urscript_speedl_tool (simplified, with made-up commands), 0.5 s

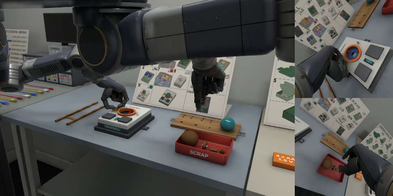R 152 228 645, 0 100 0, 48 0 88, 12, tips 15 28 124, 15 66 126, 6 44 74, -10 40 66, -21 39 59. L -118 333 856, 1 100 0, -84 1 -54, 5, tips 18 -32 106, 18 -60 108, 7 -44 63, -10 -43 56, -22 -42 51. Base. Camera 382, 0 32 95, 100 0 0

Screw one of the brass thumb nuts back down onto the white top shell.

right: speedl(in_tool([0.000, 0.000, 0.000, 0.00, 0.00, 0.00]), a=5)
right: rq_move(223)
right: set_thumb([0.000, 0.000, 0.000])
right: set_index([0.000, 0.000, 0.000])
right: set_middle([0.000, 0.000, 0.000])
right: set_ring([0.000, 0.000, 0.000])
right: set_little([0.000, 0.000, 0.000])
left: speedl(in_tool([0.001, -0.001, -0.001, 0.00, 0.00, 0.32]), a=5)
left: rq_move(255)
left: set_thumb([0.000, 0.000, 0.000])
left: set_index([0.000, 0.000, 0.000])
left: set_middle([0.000, 0.000, 0.000])
left: set_ring([0.000, 0.000, 0.000])
left: set_little([0.000, 0.000, 0.000])
set_base([0.000, 0.000, 0.000])
